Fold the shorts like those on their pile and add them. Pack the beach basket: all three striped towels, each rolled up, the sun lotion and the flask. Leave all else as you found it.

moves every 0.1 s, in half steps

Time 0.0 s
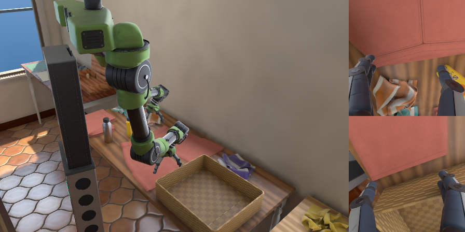C528 R494746567500600500591500542126t500425646i512574647m488574647e472670499 L468746690500600500409500458126t500575645i512426647m488426647e444655629

R498498498t500501500i500499500m500499500 L498498498t500499500i500501500m500501500
R498494498502502498500t500509500i500491500m500491500 L500496496502496498500t500491500i500509500m500509500
R496484500504506498500t500512500i500488500m500488500 L505492494504490496500t500488500i500512500m500512500
R494472501508510497500t500511499i500489499m500489499 L509488493507480493500t500489500i500511500m500511500
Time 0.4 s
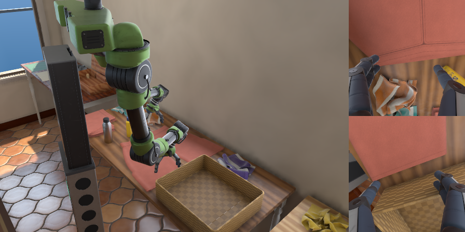C528 R494745567501600501591499541111t500435646i512563647m488563647e471671498 L468746690501600501411501455112t500565646i512436647m488436647e443655628

R492460503511514495500t500510499i500490499m500490499 L513484489511470489500t500489500i500511500m500511500
R490454501513518491500t500511500i500489500m500489500 L518482486513462487500t500489500i500511500m500511500
R492452501513520491500t500512500i500488500m500488500 L518482484514460485500t500489500i500511500m500511500
R492456497513524491500t500512500i500488500m500488500 L518482480514458485500t500489500i500511500m500511500
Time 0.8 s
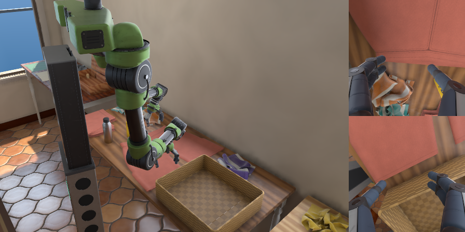C528 R493738568505600508595493531084t500449645i512550647m488550647e468672493 L471743688507599509422511439086t500552646i512449647m488449647e440659623

R496460498513528495500t500512500i500488500m500488500 L518484478510458485500t500489500i500511500m500511500
R497466494510534497500t500512500i500488500m500488500 L519484476508456485500t500489500i500511500m500511500
R499470492508540499500t500512500i500488500m500488500 L519486472504456484500t500489500i500511500m500511500
R499472488506542501500t500507500i500495500m500495500 L518488468499456486500t500499500i500501500m500501500
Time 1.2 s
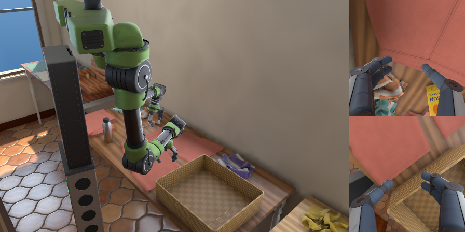C528 R492733567509599511598490515059t500461646i512537647m488537647e465672487 L474741685511598515438519424063t500540646i512461647m488461647e436663617

R502474482506544503500t500503500i500497500m500497500 L520488466499456486500t500492499i500507499m500507499
R502474480506544503500t500506499i500495499m500495499 L520488464497456486500t500495500i500504500m500504500
R505476476506546503500t500515497i500488498m500488498 L520488462497456486500t500492498i500506499m500506499
R505478476504546500500t500504500i500497500m500497500 L520486460497456486500t500483496i500514498m500514498
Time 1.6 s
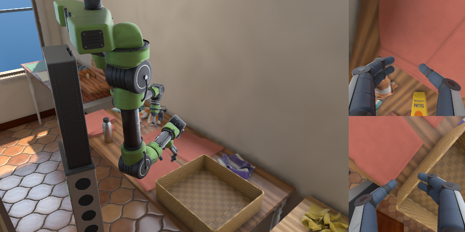C528 R493728564511599512599491486038t500473644i512528645m488528645e462672481 L478740679515597518464523410048t500532645i512467646m488467646e433666612

R505480472504546500500t500496501i500503501m500503501 L521486458499456486500t500501500i500501500m500501500
R505480472504544500500i500505501m500505501 L521486458499456486500
R505482472506544503500 L521486458497456486500t500508502
R505482472504544502500t500498500 L519486458495456487500
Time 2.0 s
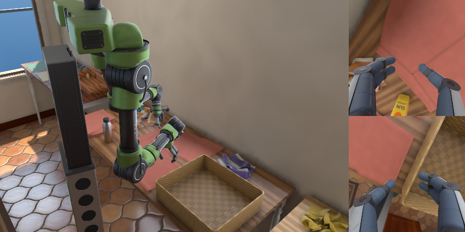C528 R494726561513599511593492465048t500467645i512532646m488532646e459672475 L481738673517596521486524404048t500533645i512468646m488468646e430668605

R507484473504542504500 L519484458493456489500
R507484471502540504500 L515484455491456493500
R509484469501538506500 L513484453489456493500
R510484467501538506500 L511482451486456495500
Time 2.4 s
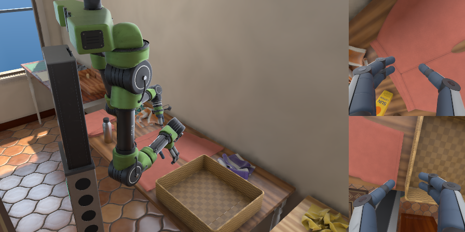C528 R496723556512599509581495442049t500466645i512533646m488533646e455671470 L484735666516596521514519403050t500534645i512467646m488467646e427670599

R510486463501540506500 L509480449486456495500
R510486461501540506500 L510478447486456495500
R510486461501540506500 L508480447488456495500
R512488461501538506500 L506480444489456493500
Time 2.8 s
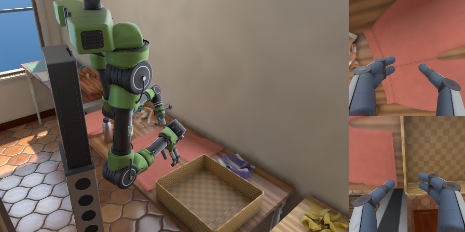C528 R498720550510599507566499425049t500466645i512533646m488533646e450670466 L486732657514597518539511408050t500534645i512467646m488467646e423671593

R512488459502538504500 L506480444489456493500
R512488459502538504500 L506478444487456493500
R512488459502538504500 L506478444486456495500
R512488459501540506500 L508478445486456495500
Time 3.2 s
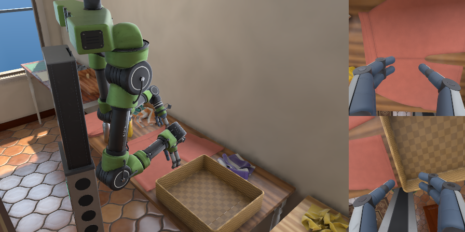C528 R500719544509599506549501413049t500466645i512533646m488533646e445669462 L487729648513598514561503421050t500534645i512467646m488467646e419672585

R511490457501540506500 L508478445488456495500
R511490457501540506500 L510478445488458495500
R508490459500542504500 L510478447490460497500
R508490459500544504500 L512478447492464501500
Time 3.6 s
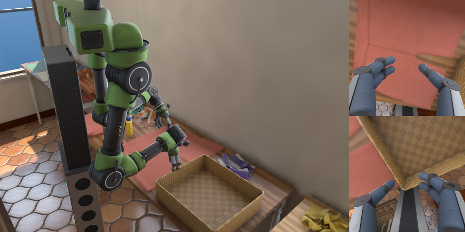C528 R502717537506600505527503404049t500466645i512533646m488533646e439667460 L489725640512599511578497437050t500534645i512467646m488467646e414672579

R508490459500544504500 L512478447492466503500
R508490459500546504500 L512478447492468503500
R508490459500546504500 L514478447494470503500
R508490459498546504500 L514478447494470503500
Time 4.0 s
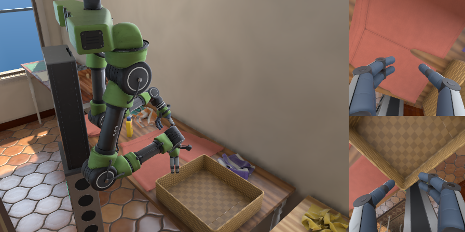C528 R503716531505600504505504400049t500466645i512533646m488533646e433665458 L490722632509599509587497451050t500534645i512467646m488467646e409672575

R509490457498546504500 L514476447494470503500
R509490457498546502500 L514476447492468503500
R507492454500546502500 L516476447492468503500
R507492454500546502500 L515476449492470503500
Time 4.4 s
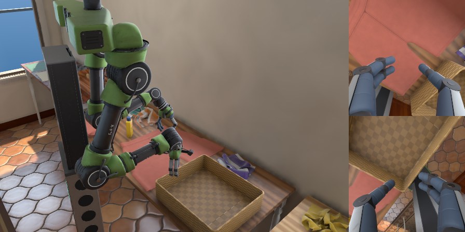C528 R505714523503600502475503403049t500466645i512533646m488533646e428662457 L493718622504600506595497469050t500534645i512467646m488467646e406672573

R507494454500546504500 L515476449493470505500
R507492456498546504500 L516476447493470505500
R507494454498546504500 L516476447493468505500
R506494458498542504500 L515478451494472503500
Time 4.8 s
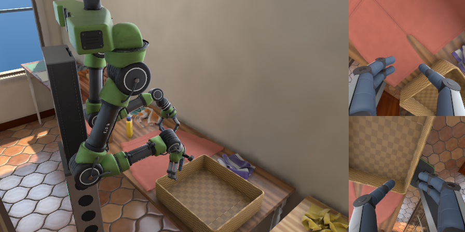C528 R506713516501600501451501413049t500466645i512533646m488533646e422660458 L496715614501600502599500486050t500534645i512467646m488467646e403671574

R506494464500534502500 L512482461494476501500
R503496476500524502500 L509488473496484502500
hold
L501496494
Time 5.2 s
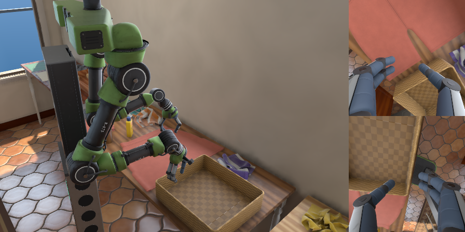C528 R506713512500600501440500420049t500466645i512533646m488533646e419659459 L497713610500600500600500495050t500534645i512467646m488467646e402671575

hold
hold
hold
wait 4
B499501501
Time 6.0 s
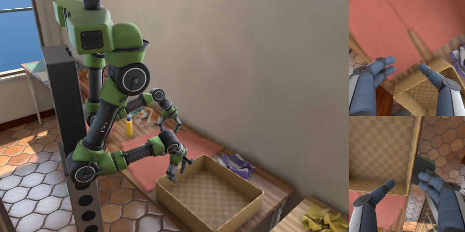C528 R506713512500600500440500420049t500466645i512533646m488533646e419659459 L497712610500600500600500495050t500534645i512467646m488467646e402671575

B496508507
B490520517
B484534528
B478545537
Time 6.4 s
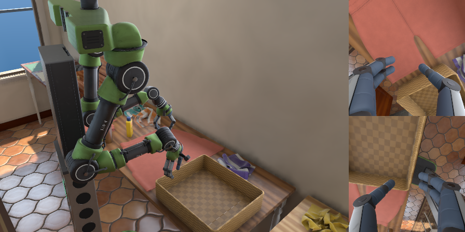C528 R502713519499600501443500418049t500466645i512533646m488533646e415659464 L489712616499600501600501499050t500534645i512467646m488467646e394671579

B473552544
B470556548
B470556548
B473552544
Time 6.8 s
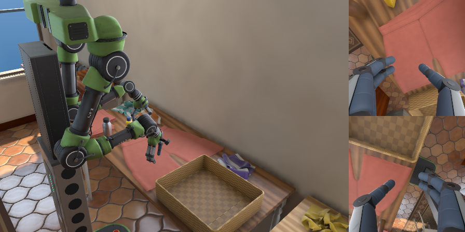C528 R479712546500600500455500411049t500466645i512533646m488533646e402659479 L453713641500600500599500512050t500534645i512467646m488467646e366671590

B477544538
B483533529
B490520518
hold
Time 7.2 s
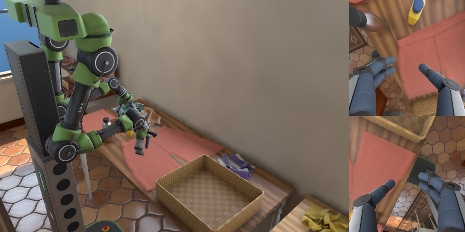C528 R463712561501600500463500407049t500466645i512533646m488533646e393659488 L428712653500600500598500521050t500534645i512467646m488467646e348671595

hold
hold
hold
hold
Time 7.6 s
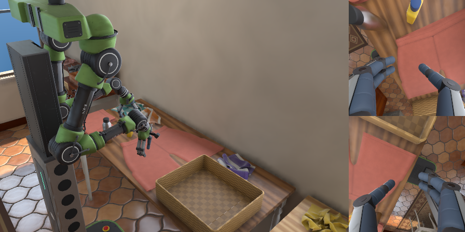C528 R466713560499600500463500407049t500466645i512533646m488533646e393659487 L431712652499600500598501521050t500534645i512467646m488467646e348671595

hold
hold
hold
hold
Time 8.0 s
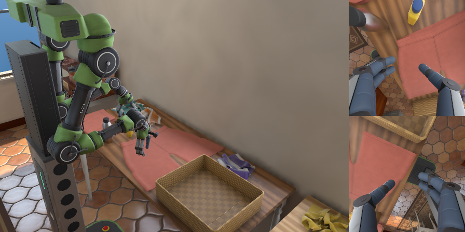C528 R464713561500600500463500407049t500466645i512533646m488533646e393659487 L430712653500600500598500521050t500534645i512467646m488467646e348671595

hold
R502502498 L502502498
R500510500e500510500 L500510500e500510500
R498522500e500524500 L498524500e500524500
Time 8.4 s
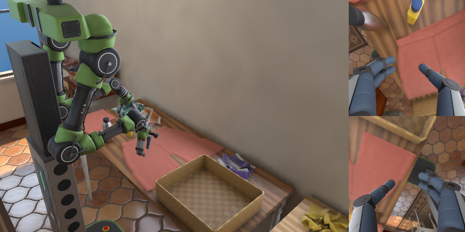C528 R465713561500600500463500407049t500466645i512533646m488533646e393659487 L430713653500600500598500521050t500534645i512467646m488467646e348671595

R498540500e500540500 L498540500e500540500
R498556500e500550500 L498556500e498550500
R500564500e500554500 L500564500e498554498
R500562500e500554500 L500562500e498554500
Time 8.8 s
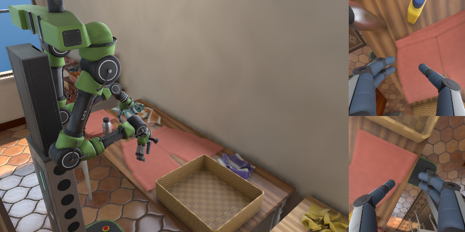C528 R464723561500600500463500407049t500466645i512533646m488533646e393666487 L430722653500600500598500521050t500534645i512467646m488467646e348679595

R500556500e500554500 L500556498e500554500
R498552500e500554500 L498552498e500554500
R498554498e500554500 L498554498e500554500
R498554498e500554500 L498552500e500554500
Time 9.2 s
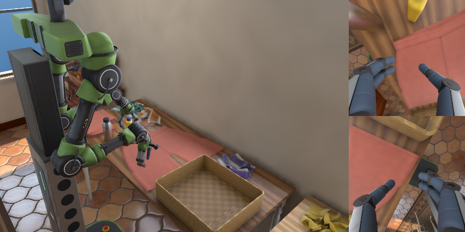C528 R464730561500600500463500407049t500466645i512533646m488533646e393675487 L430730653500600500598500521050t500534645i512467646m488467646e347687595

R500554498e500554500 L498552500e500554500
R500552500e500554500 L500552500e500554500
R500552500e500554500 L500552500e500554500
R498546500e500554500 L500546500e502554500
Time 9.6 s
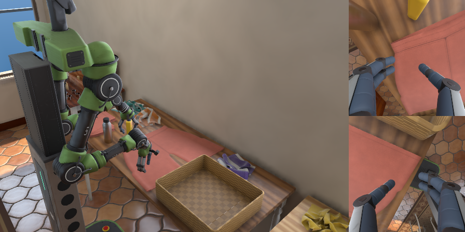C528 R465740561500600500463500407049t500466645i512533646m488533646e393684487 L430740653500600500598500521050t500534645i512467646m488467646e347696595

R498534500e500548500 L500534500e502548502
hold
hold
hold
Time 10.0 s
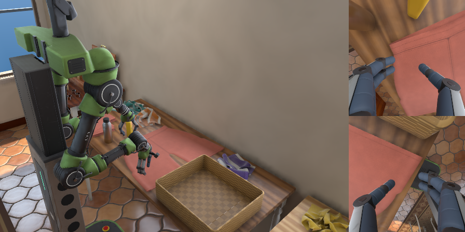C528 R464743561500600500463500407049t500466645i512533646m488533646e393690487 L430743653500600500598500521050t500534645i512467646m488467646e348702595

hold
R498510496 L490510497
R499518492 L483520494
R497534488 L473536493
R497546486 L469546491
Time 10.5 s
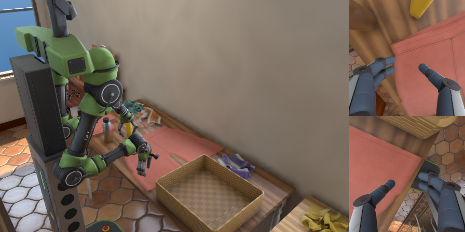C528 R464746560500600500463500407049t500466645i512533646m488533646e392689487 L428746652500600500598500521050t500534645i512467646m488467646e346702593

R496556485 L467556490
R497560488 L471560493
R497562490 L477562493
R501562492 L482564496
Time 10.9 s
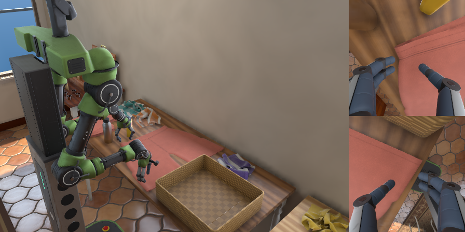C528 R464754558500600500463500407049t500466645i512533646m488533646e391689488 L424754651500600500598500521050t500534645i512467646m488467646e343701589

R501556494 L488556497
R500546496 L492546497
R500536498 L496534498
R500528500 L498528500
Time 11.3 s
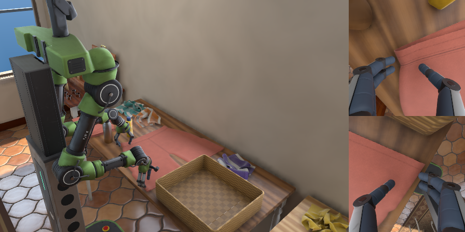C528 R464763557500600500463500407049t500466645i512533646m488533646e391689490 L422763651500600500598500521050t500534645i512467646m488467646e342700588

R500522500 L500522500
R500518500 L500518500
L500514500
R500508500
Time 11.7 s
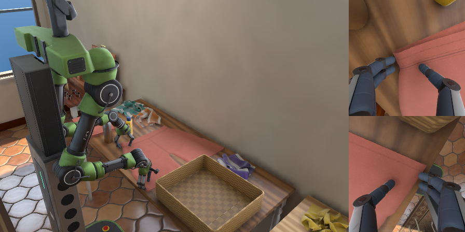C528 R464767557500600500463500407049t500466645i512533646m488533646e391690490 L422766651500600500598500521050t500534645i512467646m488467646e342700589

R500504500 L500506500
hold
hold
R500504500 L500504500
R500506500 L500508500t500501500
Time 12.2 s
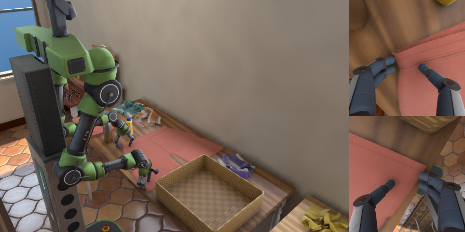C528 R464767557500600500463500407049t500466645i512533646m488533646e391690490 L422767651500600500598500521049t500533645i512467646m488467646e342700589

hold
R500506500
hold
R500506500i500501501 Lt500502501
Rt500499501
hold
Rt500505500i500496500m500495500 Lt500496500i500505500m500505500
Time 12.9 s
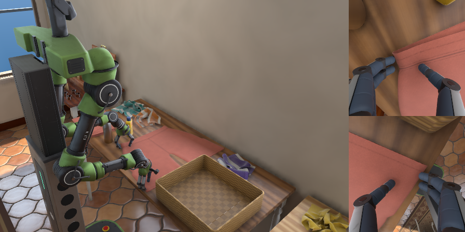C528 R464767557500600500463501407049t500466646i512533646m488533646e392690490 L422767651501600500598499521049t500533645i512467646m488467646e342700589

R500504500i500495500 L498504500
Rt500505500m500495500 Lt500495500
Rt500505500i500496500m500495500 Li500505500m500505500
Rt500505500i500496500m500495500 Lt500495500i500505500m500505500
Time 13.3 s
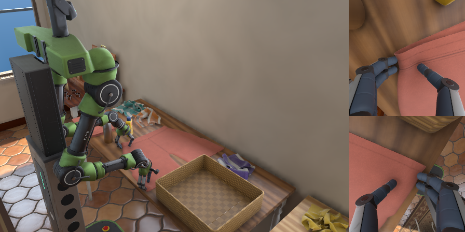C528 R464767558500600500463500407040t500470646i512529646m488526646e392690490 L422767651501600500598499521041t500531645i512473646m488473646e342701589

R498504498t500505500i500496500m500495500 Lt500500501i500505500m500505500
Rt500506499i500496500m500495500 L496504498t500501500i500505500m500505500
Ri500496500m500495500 Li500505500m500504500
Rt500501499i500496500m500495500 Li500505500m500504500
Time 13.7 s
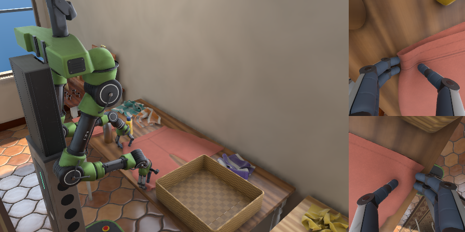C528 R464767558500600501463501407033t500473645i512525646m488520646e392690490 L422767651501600500598499521037t500532645i512478647m488479646e342700589

Ri500496500m500495500 Li500505500m500504500
Ri500496500m500495500 Li500505500m500504500
Rt500499500m500495500 Li500505500m500504500
Ri500496501m500495500 Li500505500m500504500
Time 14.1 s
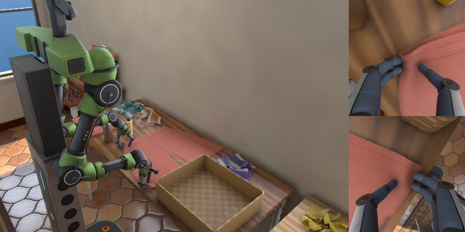C528 R464767557500600500463500407030t500471645i512522646m488515647e391690490 L422767651500600500598500521032t500532645i512483647m488483646e342700589

Rm500495500 Li500505500m500504500
Ri500496501m500495500 Li500505500m500504500
Ri500496500m500495500 Li500506500m500505500
Ri500495500m500495500 Li500506500m500505500
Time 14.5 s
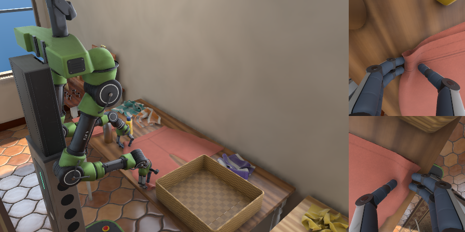C528 R464767557500600500463500407026t500471645i512518646m488510647e391690490 L422767651500600500598500521028t500532645i512487647m488487646e342700589

Rt500499500i500495500m500495500 Li500506500m500505500
Rm500494499 Li500506499m500505500
Ri500496500 Li500506499m500505500
Ri500496500m500495500 Li500506500m500505500
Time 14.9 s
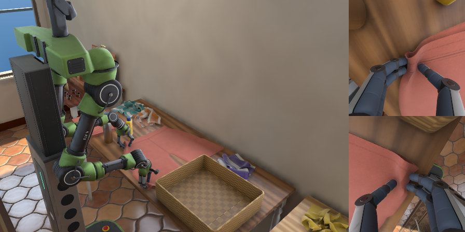C528 R464767557500600500463500407021t500470645i512513646m488504646e391690490 L422767651500600500598500521022t500532645i512494646m488493647e342700589

Rm500496500 Li500505500m500505500
Ri500496500 Li500505500m500505500
Lt500498500i500502499m500502499
Ri500497500 Lt500487498i500508496m500508496
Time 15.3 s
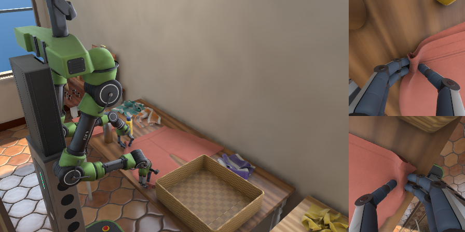C528 R464767557500600500463500407018t500470645i512509646m488501646e391690490 L422767651500600500598500521017t500532645i512498647m488498647e342700589

Ri500497500 Lt500478494i500514492m500514492
Ri500497501 Lt500475491i500517491m500516491
Ri500497501 Lt500480492i500514493m500513493
Ri500496500
